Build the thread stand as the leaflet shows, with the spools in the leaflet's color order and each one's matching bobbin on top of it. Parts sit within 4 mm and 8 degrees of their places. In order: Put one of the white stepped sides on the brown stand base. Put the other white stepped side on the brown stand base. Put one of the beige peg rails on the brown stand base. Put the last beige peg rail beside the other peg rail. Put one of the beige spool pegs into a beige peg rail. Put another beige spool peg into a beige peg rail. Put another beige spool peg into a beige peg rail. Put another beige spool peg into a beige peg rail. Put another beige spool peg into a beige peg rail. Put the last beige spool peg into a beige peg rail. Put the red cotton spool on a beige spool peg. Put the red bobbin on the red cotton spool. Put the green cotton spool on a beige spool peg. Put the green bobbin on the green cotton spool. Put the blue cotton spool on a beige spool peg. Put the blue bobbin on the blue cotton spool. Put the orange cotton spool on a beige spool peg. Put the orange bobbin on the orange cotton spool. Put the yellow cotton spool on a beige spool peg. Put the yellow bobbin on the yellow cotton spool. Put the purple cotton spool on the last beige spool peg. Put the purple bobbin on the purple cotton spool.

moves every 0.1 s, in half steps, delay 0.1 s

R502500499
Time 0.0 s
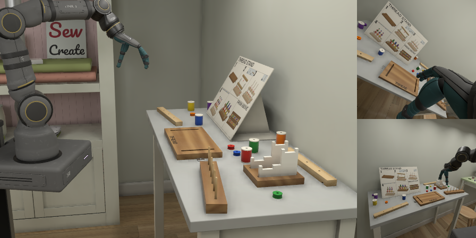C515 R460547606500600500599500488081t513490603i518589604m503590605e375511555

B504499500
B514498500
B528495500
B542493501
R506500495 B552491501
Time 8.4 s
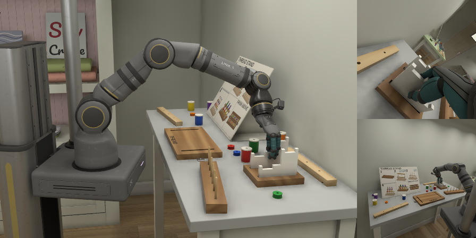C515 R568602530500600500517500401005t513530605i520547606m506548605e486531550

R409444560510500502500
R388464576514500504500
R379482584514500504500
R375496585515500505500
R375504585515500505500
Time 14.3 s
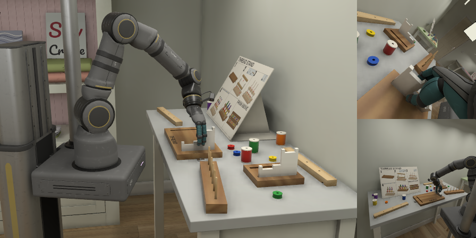C515 R518603567503600498515498401021t513523605i520556605m505555606e458514555

R499436498
R502434496t500499500i500501500m500502500
R511430488
R523430475
R550440448
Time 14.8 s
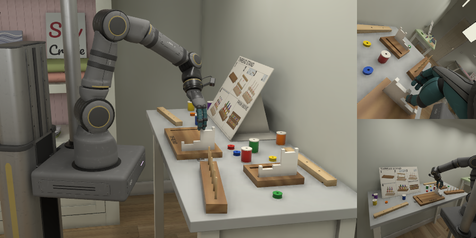C515 R519589566503600498515498401022t513522605i520557605m505557606e452511552

R578454422500498503500
R598472402
R607484391
R608492390500498500500
R610494389
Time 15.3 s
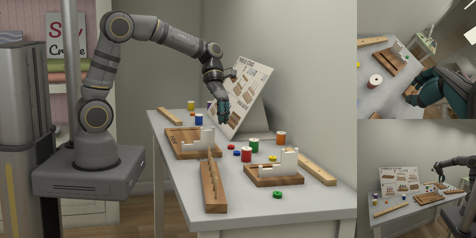C515 R536581549501600499516499401023t513522605i520557605m505557606e456512551

R610496389502498499500
R609496387502498499500
R607500388
R604504394500498500500
R592518407500498500500
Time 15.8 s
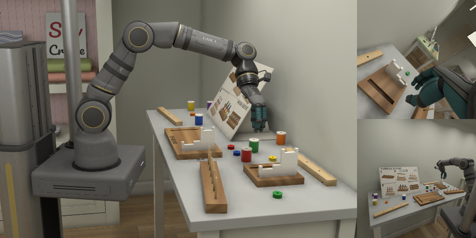C515 R556580529500600500516500401023t513522605i520557605m505557606e472519548

R575530424
R549538450
R528536471
R512524490
hold
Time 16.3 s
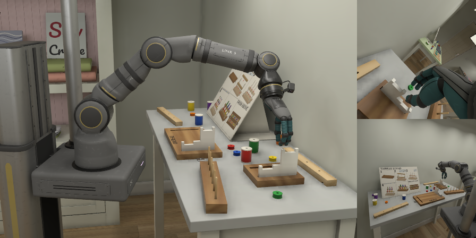C515 R571586514500600500517500401023t513522605i520557605m505557606e486530544

hold
hold
R499500498
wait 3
R500514500t500502499i500498500m500497499
R500532500t500506499
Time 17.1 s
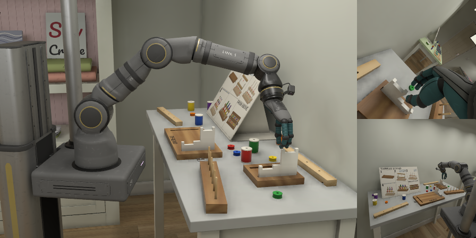C515 R571587514500600500517500402023t513522605i520557605m505557606e486530544

R500556500501500502500t500504500
R499568498t500501500m501500500
R499570498t500504499i499497500m500498500
R499562498t499500500i499500500m500501500
R500548500t500504499i500498500m500499500
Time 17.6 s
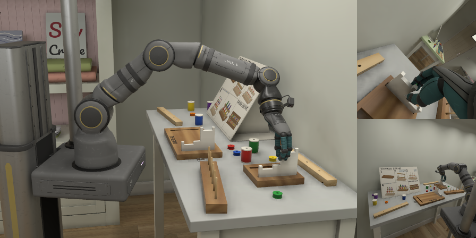C515 R571598514500600500517500401016t513526604i520555605m505555605e488532544

R500536500t500499500m500499500
R500520500t500501500
Rt500505499i500497499m500497499
Rt500506498i500497499m500497499
Rt500500501i500498501m500499501
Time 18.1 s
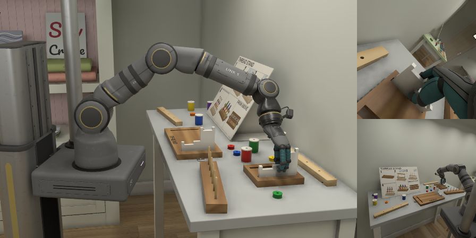C515 R571605514500600500517500402011t513529604i520552605m505553605e489534545

Rt500497501i500499501m500497501
Rt500495501i500502500
Rm500495500
Rm500495500
Rm500495500
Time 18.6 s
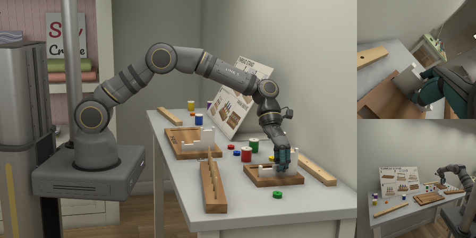C515 R571605514500600500517500402011t513527604i520552605m505549605e489534545

Rm500495500
Rt500504499i500499500m500499499
Rt501509498i499497499m500498498
hold
Ri500497499m500496498
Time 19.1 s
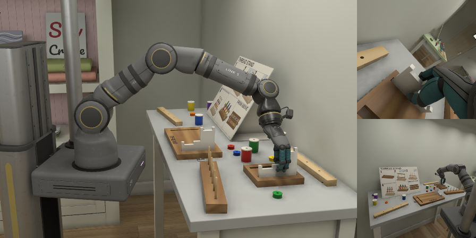C515 R571605514500600500517500402010t513526604i520553605m505545606e489534545

Ri500498500
Rt500505499m499494497
hold
Ri500499500m499493497
hold
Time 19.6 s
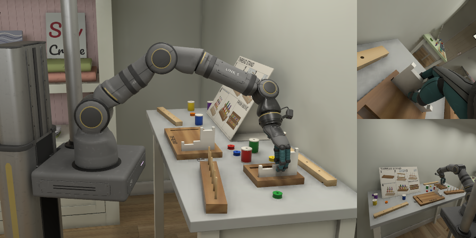C515 R571605514500600500517500402006t513529604i519549604m505547606e489534545

hold
R502482499
R500462500t500507498
R498434513
R496416532
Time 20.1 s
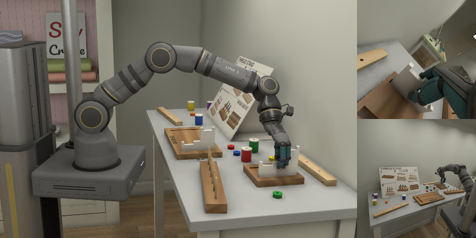C515 R571602514500600500517500402006t513529604i519548604m506546606e489534545

R492422573503500500500
R485440611506500500500i500498499
R480468639507500502500
R475486651508500503500e486492539
R468498652508500503500
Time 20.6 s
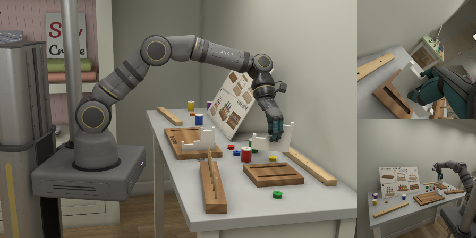C515 R568589533500600503518503402005t514529604i520548604m506545605e484529550

R458502650510500502500
R447502647510500502500
R436504643510500502500
R429502638507500502500
R421504635507500502500
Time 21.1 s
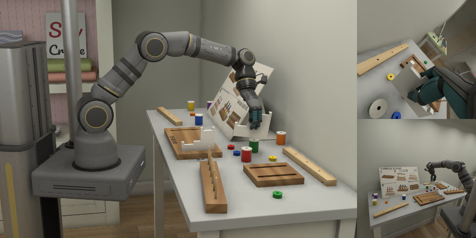C515 R558590565498600509518509402005t514529604i520548604m506545605e480527558

R414502630507500502500
R405502625508500503500
R401502621508500503500
R395502617508500503500
R393502614508500503500
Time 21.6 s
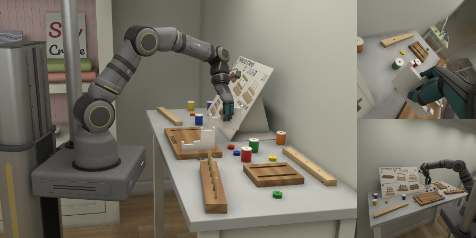C515 R539590593497599514517514403005t514529604i520548604m506545605e472523565

R389502610507500502500
R388504605507500502500
R388508600507500502500
R402524582507500502500
R422538565
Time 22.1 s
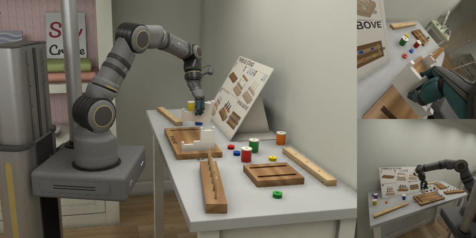C515 R516591616497598519517519403005t514529604i520548604m506545605e465522570

R452546539
R476540521
R491526505
R499512498501500502500
hold
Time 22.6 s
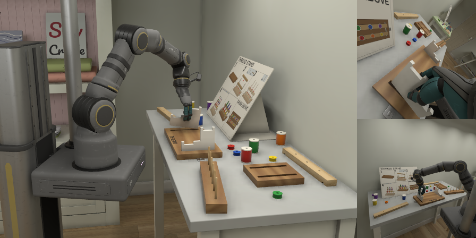C515 R507599623496598520517521404005t514529604i520548604m506545605e464523574

Rt498507498i500499500
hold
hold
hold
hold
hold
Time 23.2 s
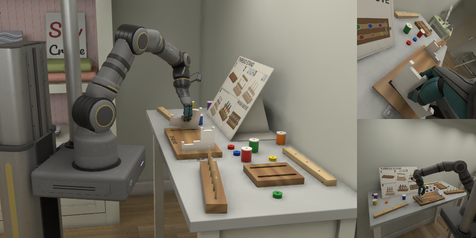C515 R507600623496598521517521404005t513529604i520549604m506545605e464523574

R499502498501492492500
R499504498498484483500
R497504497499478477500
R497504497499478477500
R497502497500484482500
R499502498
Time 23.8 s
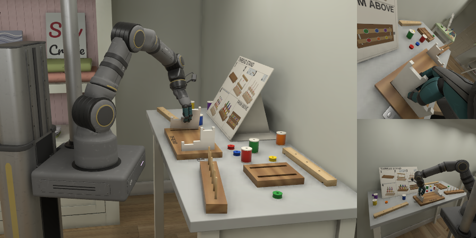C515 R507600623503598520527519406005t513529604i520549604m506545605e461521573

R500504497
R500508497
R502506496
R502504496
hold
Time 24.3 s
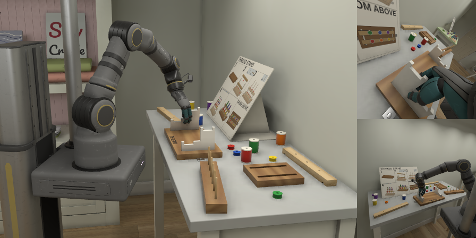C515 R507602623508598520533517407005t513529604i520549604m506545605e459520573

R500500494498500501500
R500500500492500499500
R500502506482500497500
R498506510476500494500
R498510510475500495500
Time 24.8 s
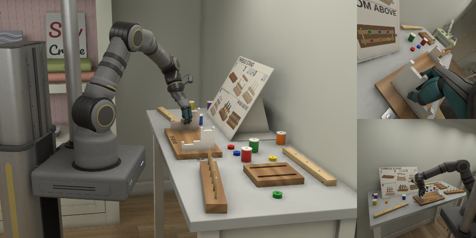C515 R507602623508598516533513407005t513529604i520549604m506545605e460521575

R498512510478500496500
R497514508482500497500
R497514505487500498500e513522521
R498512501
hold
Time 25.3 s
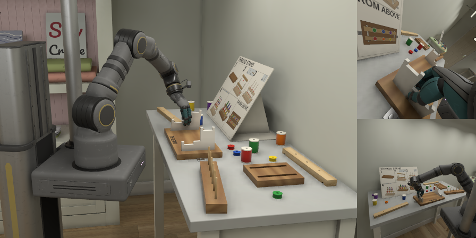C515 R507604625511599501534497406005t513529604i520549605m506545605e462527582

hold
hold
Rt500505499m500496499
Rt500502500i500499500m500499500
Rt500499500i500501500m500501500
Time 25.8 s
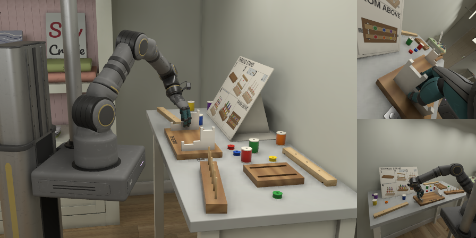C515 R507606625511599500533496406006t512529604i520549605m506546606e463528582

Ri500502500
Rt500498499i500503500m500502499
Rt500498500i500503500m500503500
Rt500495500i500505500m500507500
Rt500497500m500508500
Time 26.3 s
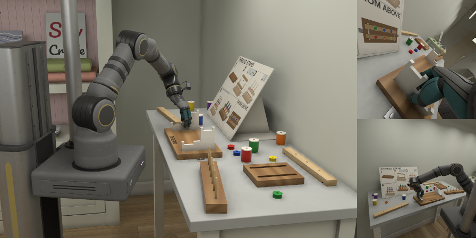C515 R507606625511599500533496406012t512526604i520552605m506549605e463528582

Ri500502501
Rt501499500i500501501
hold
hold
R500482497
R500464497
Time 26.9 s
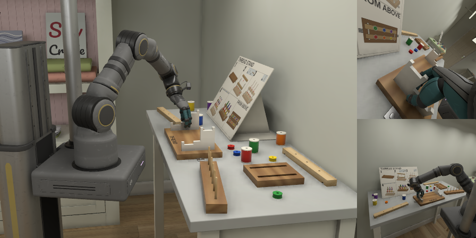C515 R507606625511599500533496406020t513523604i520555606m506556605e463528582

R502444499
R502436499
R502432499
R503432495t500498500i500503500m500502500
R518430481500492503500t500492500i500508500m500508500
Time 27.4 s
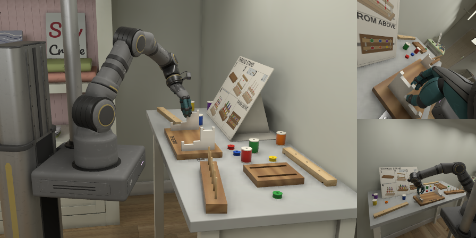C515 R507594625511599500534496406020t513523604i520555606m506556605e461525580

R538434462498482504500t500487500i500513500m500513500
R570456431498468507500t500486500i500514500m500514500
R596480409495458510500t500490500
R612504395494450511500
R617514391494446511500
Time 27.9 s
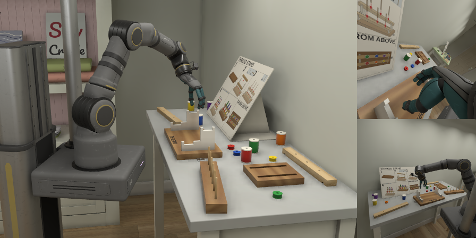C515 R519584614507600500551497414051t513508604i520571606m506571605e460520571

R617520388494446511500
R617522388492446509500
R617522388492446509500
R617522388491446508500
R617522388491446508500
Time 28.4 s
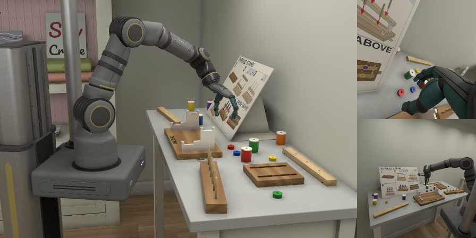C515 R541588593500600496578498437053t513507604i520572606m506572605e462516561

R617522388490446506500
R618522389490446504500
R617522388490446504500
R617524388489446502500
R617524388489446502500
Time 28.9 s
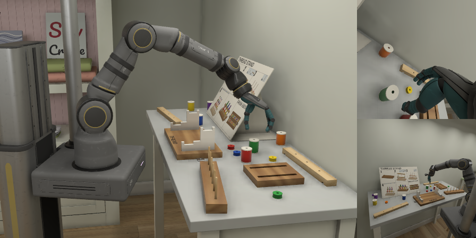C515 R565593570497599488596499472053t513507604i520572606m506572605e472520554

R617526391487446501500
R612530395489448499500
R599540406490454498500
R579548423493462498500
R552548450496476498500
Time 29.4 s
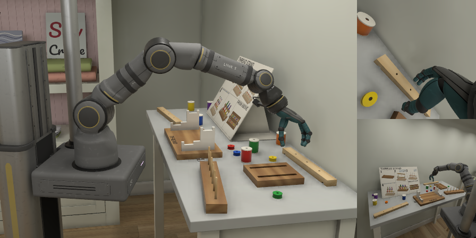C515 R591600546502597478599500512053t513507604i520572606m506572605e487532541

R529542472499486498500
R512528490
hold
R500504497
hold
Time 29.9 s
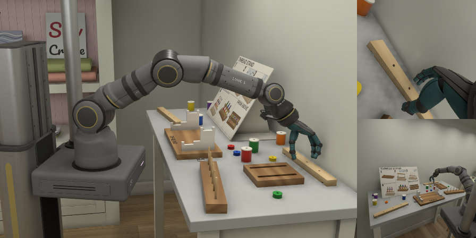C515 R596607541505597477598500521053t513507604i520572606m506572605e493540536

hold
hold
R506512500
R508526501
R508534501
R504530499499500498500
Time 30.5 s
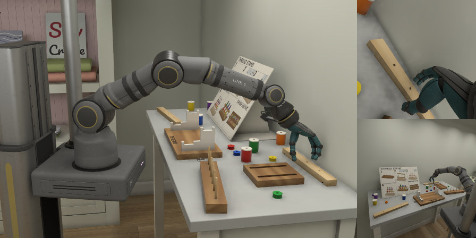C515 R596608541505597477598500521053t513507604i520572606m506572605e494542536

R500520500
hold
hold
Rt500504500i500498500m500497500
Rt500506500i500496500m500495500
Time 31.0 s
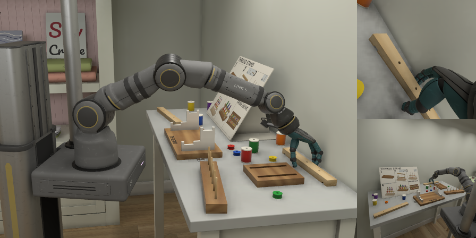C515 R597613541506597476598499521053t513507604i520572606m506572605e495543536

Ri500496500m500495500
Rt500505500i500495500m500495500
Rt500504500i500495500m500495500
Rt500504500i500495500m500495500
Rt500504500i500495500m499500500
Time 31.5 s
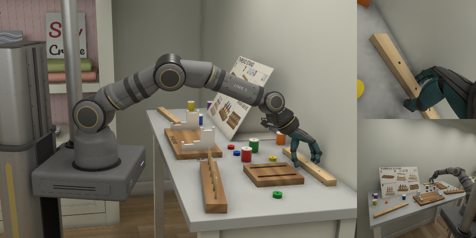C515 R597613541506597476598499521040t513514604i520566606m506566605e495543536

Rt500504500i500494500m500502500
Rt500504500i500494500
Rt500504500i500499500
Rt500504500
Rt500501499i500497499m500498499
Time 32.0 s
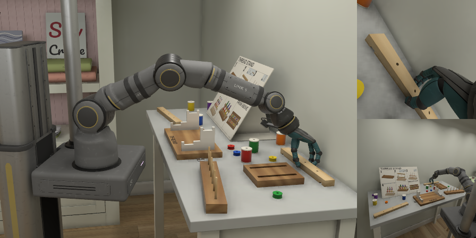C515 R597613541506597476598499521031t513519605i520561606m506566605e495543536

Rt500507499i499493499m500495499
Rt501513497i499490498m500493498
Rt501516496i499491498m499493499
Rt501516496i499489498m499494499
hold
Rm500496499
hold
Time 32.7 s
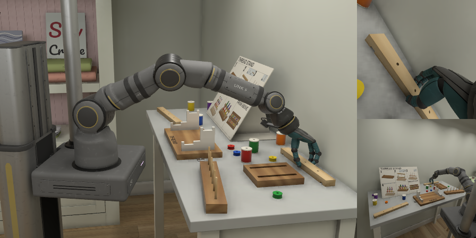C515 R597613541506597476598499521025t513522604i520559606m505560604e495543536

hold
R497480500
R490458504500500503500
R465430520
R433416539498500504500
R401418557500502506500
R382430568498502507500e409404523
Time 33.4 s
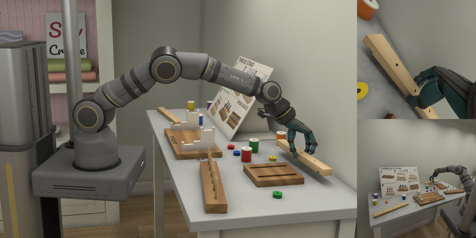C515 R592604544505597476598501521025t512522604i520559606m505560604e490536537

R370446573499502508500e402414527
R366456577499502508500e400426528
R361464578498502510500
R361468578498502510500
R360468579498502510500
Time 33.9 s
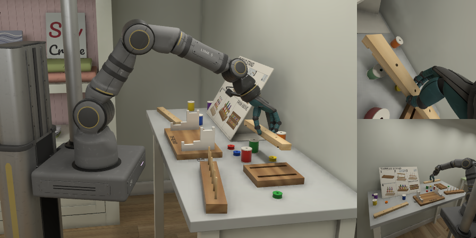C515 R566592559500597475598505519025t512522604i520559606m505560604e470518543

R361468578499502511500t503515496i498489497
R361470578499502511500
R361474578499502511500
R361480581498502510500
R361488581498502510500
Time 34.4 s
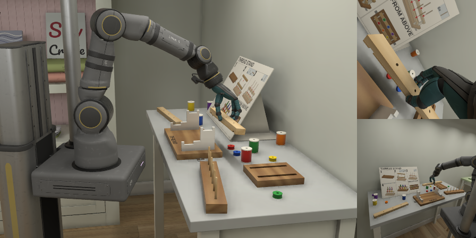C515 R537586575494596474598511518025t512521604i520559606m505560604e448510548

R363504580498502510500
R369522574499502508500
R394546561499502508500
R422564544
R456564525
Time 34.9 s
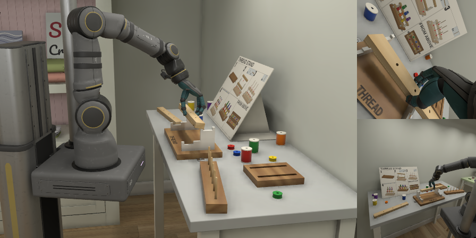C515 R509588591489596473597516517025t513521604i520559606m505560604e434510548

R479554513
R493532504
hold
hold
hold
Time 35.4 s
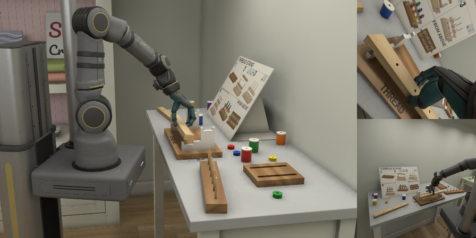C515 R503598595487595473597518516025t513521604i520559606m505560604e438510550

hold
hold
hold
R503498497
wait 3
R502502499500502500500
R503506497
R503510497500502500500
R500512497
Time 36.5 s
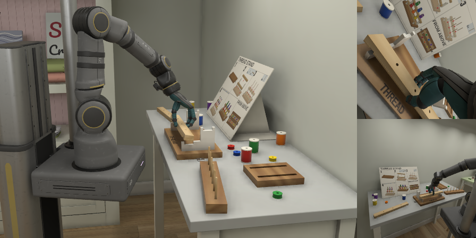C515 R503598595487595473597518516025t513521604i520559606m505560604e439510550

R500508497
hold
hold
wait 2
R502502499
hold
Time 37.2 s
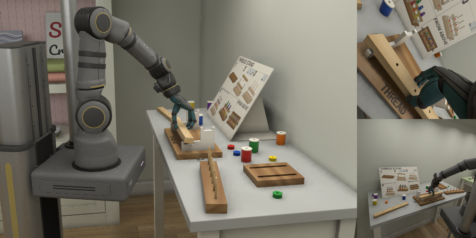C515 R503600595487595473597518515025t513521604i520559606m505560604e440510550

R502506499
R500508497
R500508497
hold
hold
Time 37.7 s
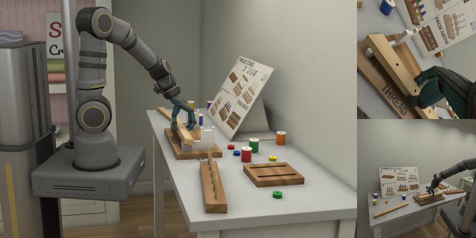C515 R503601595487595473597518515025t513521604i520559606m505560604e441510550

hold
R502500499
R502502499
R503502500502502499500
R504500499
R507500499502500496500
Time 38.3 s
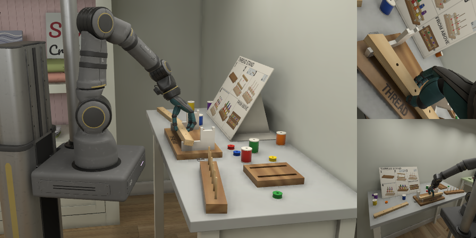C515 R503602595487595473597518515025t512521604i520558606m505560604e441510550

R507500499502500493500
R504502499501500489500
R503502500503500485500
R502502499503500482500
R500502497504500480500
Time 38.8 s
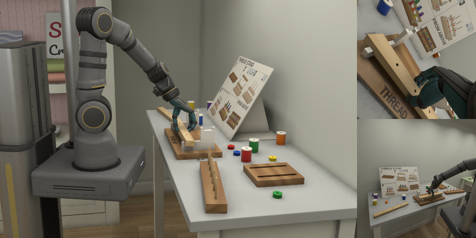C515 R504602595493596474598511515025t513521604i520558606m505559604e441510550

R497504497504500480500
R496506498504500480500
R496508498
R499508498
hold
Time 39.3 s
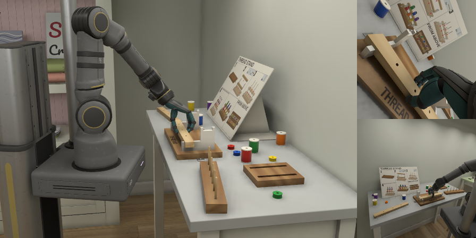C515 R504604595506597476599498515025t513521604i520558606m505559604e438510550

R500502497
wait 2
Rt502508498i500495499m500498499
Rt500499500i500499500m500499500
Ri500501500m500501500
Rt500498500i500501500m500502500
Rt500498500i500502500m500503500
Rt500497500i500503500m500503500
R502500499t500494500i500507499m500506500
